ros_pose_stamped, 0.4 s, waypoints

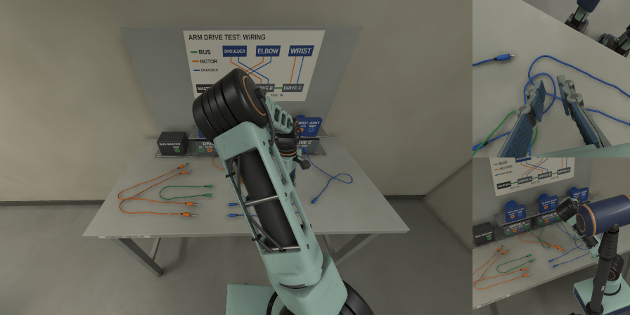R 435 -65 92, -21 -20 -96, -74 67 2, 25. Base. Camera 3 139 663, 74 3 -67, 4 -100 0
pose: {position: {x: 0.4348, y: -0.0654, z: 0.0916}, orientation: {x: 0.400, y: -0.904, z: 0.051, w: 0.139}}
gripper: {position: 0.0245}
base: {forward: 0.0000, left: 0.0000, turn_left: 0.000}

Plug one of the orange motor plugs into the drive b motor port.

pose: {position: {x: 0.4171, y: -0.0730, z: 0.0639}, orientation: {x: 0.354, y: -0.921, z: 0.059, w: 0.152}}
base: {forward: 0.0000, left: -0.0002, turn_left: 0.000}
